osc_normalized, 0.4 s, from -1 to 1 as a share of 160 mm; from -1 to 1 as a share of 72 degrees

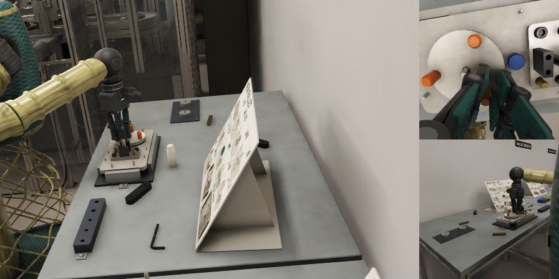R 380 -547 83, 0 0 -100, -73 -68 0, 13. Base. Camera 148 -1936 672, 32 85 -42, 92 -39 -8

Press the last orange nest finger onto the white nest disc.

[-0.001, 0.000, 0.010, 0.002, 0.001, 0.000, 0.59, 0.000, 0.000, 0.000]
